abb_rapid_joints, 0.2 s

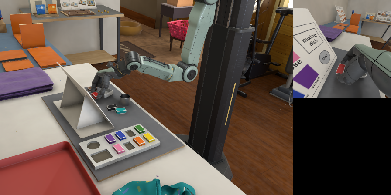R joints -1 2 112 -35 -83 90, 599 -106 46, 48 5 -87, 9 -100 0, 24, tips 19 26 149, 20 85 150, 8 53 82, -14 48 73. Torso joints 584. Base. Camera 1016 1057 689, -46 -75 -47, -87 49 6
MoveAbsJ [-0.6,2.1,111.9,-34.7,-83.3,89.5], vmax, fine, tool0;
g_MoveTo 24.4;
Set_thumb [18.9,25.6,148.5];
Set_index [20.1,85.4,150.0];
Set_middle [8.2,52.6,81.9];
Set_ring [-13.5,48.4,73.1];
Set_torso [583.8];
Set_base [0.0,0.0,0.0];

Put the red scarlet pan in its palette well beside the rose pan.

MoveAbsJ [-5.9,2.3,113.8,-37.1,-87.9,92.1], vmax, fine, tool0;
g_MoveTo 9.9;
Set_thumb [19.6,37.9,146.5];
Set_index [21.4,73.4,147.7];
Set_middle [8.2,52.7,79.1];
Set_ring [-13.5,49.5,71.1];
